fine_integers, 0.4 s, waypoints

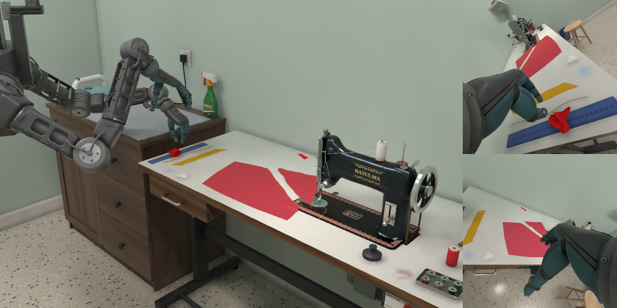R 559 -220 328, 0 0 -100, 100 0 0, 96, tips 15 -12 123, 21 106 124, 4 106 125, -13 107 122. L 650 137 72, 5 -7 -100, -60 80 -9, 7, tips 15 -31 124, 15 -62 125, 6 -43 74, -10 -40 66. Base. Camera 300 -1802 801, 27 89 -38, 96 -29 0
55928,-22002,32829,-22206,-22216,6,9600,1497,-1202,12307,2110,10564,12424,396,10632,12533,-1253,10667,12163,65004,13742,7163,-9844,29496,-1300,662,1528,-3121,12379,1549,-6231,12508,602,-4335,7362,-1017,-3995,6581,0,0,0

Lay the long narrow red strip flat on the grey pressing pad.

55895,-21994,32805,-22205,-22223,19,9600,1492,-1200,12307,2112,10562,12425,393,10631,12533,-1256,10666,12164,64202,13911,7156,-16761,25875,-1207,709,1533,-3058,12434,1541,-6314,12526,598,-4334,7459,-1007,-3997,6632,-6,8,3
